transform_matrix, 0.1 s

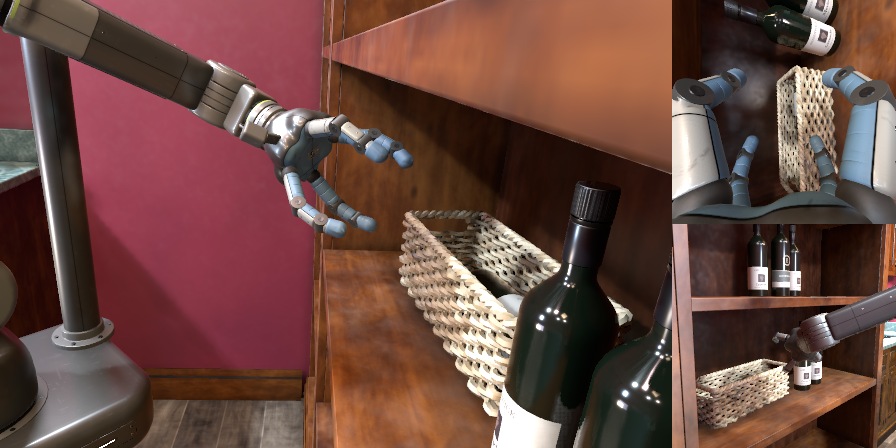R 342 360 1138, 92 16 -35, -38 45 -81, 112, tips 0 -64 147, 64 0 147, 0 64 147, -64 0 147. Camera 675 -79 1287, -62 71 -33, 74 67 5
matrix: -0.024 -0.383 0.923 0.342 -0.880 0.446 0.162 0.360 -0.474 -0.809 -0.348 1.138; gripper: 0.112; thumb: 0.000 -0.064 0.147; index: 0.064 0.000 0.147; middle: 0.000 0.064 0.147; ring: -0.064 0.000 0.147

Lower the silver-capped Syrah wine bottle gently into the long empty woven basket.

matrix: -0.027 -0.390 0.921 0.340 -0.880 0.445 0.163 0.358 -0.473 -0.806 -0.355 1.139; index: 0.065 0.001 0.147; ring: -0.065 0.000 0.147
